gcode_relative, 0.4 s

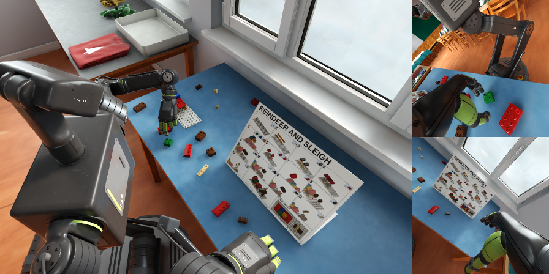R 380 -243 337, 0 0 -100, 83 56 0, 96, tips 15 -12 123, 21 106 124, 4 106 125, -13 107 122, -28 104 102. L 184 394 77, 0 1 -100, 20 98 1, 44, tips 15 -17 124, 24 -77 125, 6 -76 125, -10 -40 66, -22 -39 60. Base. Camera 316 -372 875, 3 66 -75, 100 -8 -2

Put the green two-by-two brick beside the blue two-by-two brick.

T1 G91 G1 X0.3 Y-0.2 Z-0.1
T2 G91 G1 X-3.7 Y-26.0 Z-12.1 A0.3 B0.0 C-10.1 S44.5
